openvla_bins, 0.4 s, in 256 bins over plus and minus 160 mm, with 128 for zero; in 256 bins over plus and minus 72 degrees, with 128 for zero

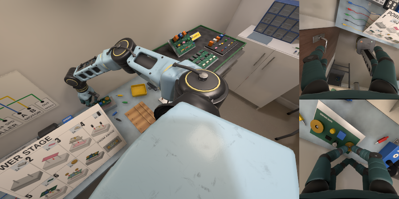R -362 15 713, -7 54 84, -35 78 -53, 5, tips 18 -9 131, 19 12 131, -19 5 130, -19 -5 130. L -517 330 49, 0 56 83, 50 -72 49, 112, tips 19 66 131, 19 -66 131, -19 -66 131, -19 66 131. Base. Head -60 56. Camera 1496, 0 -56 -83

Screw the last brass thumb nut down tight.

129 126 130 128 140 146 0 128 128 128 128 128 128 128 128 128 128 128 128 128 128 128 128 128 128 255 128 128 128 128 128 128 128 128 128 128 128 128 128 128 128 128 128
